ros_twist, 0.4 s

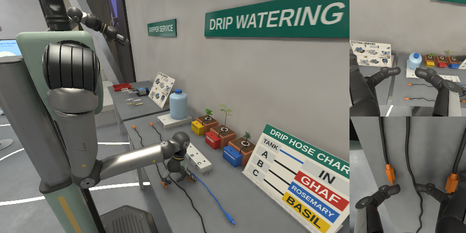R 336 -214 818, -18 0 -98, 98 -3 -18, 28, tips 0 -24 129, 23 103 129, 0 22 130, -23 101 130. L 364 458 1400, 85 -1 -53, 0 -100 2, 28, tips 0 24 129, 23 -102 129, 0 -22 131, -23 -102 129. Base. Camera 115 -714 1452, 38 80 -46, 90 -44 -3

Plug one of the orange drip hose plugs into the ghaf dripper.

right_twist: {linear: {x: -0.007, y: 0.016, z: 0.000}, angular: {x: 0.00, y: 0.00, z: -0.15}}
right_gripper: {position: 0.028}
right_thumb: {thumb_x: 0.000, thumb_y: 0.000, thumb_z: 0.000}
right_index: {index_x: 0.000, index_y: -0.003, index_z: 0.003}
right_middle: {middle_x: 0.000, middle_y: 0.000, middle_z: 0.000}
right_ring: {ring_x: 0.000, ring_y: 0.000, ring_z: -0.003}
left_twist: {linear: {x: 0.000, y: 0.000, z: 0.000}, angular: {x: 0.00, y: 0.00, z: 0.00}}
left_gripper: {position: 0.028}
left_thumb: {thumb_x: 0.000, thumb_y: 0.000, thumb_z: 0.000}
left_index: {index_x: 0.000, index_y: 0.000, index_z: 0.000}
left_middle: {middle_x: 0.000, middle_y: 0.000, middle_z: 0.000}
left_ring: {ring_x: 0.000, ring_y: 0.000, ring_z: 0.000}
cmd_vel: {linear: {x: 0.000, y: 0.000}, angular: {z: 0.000}}
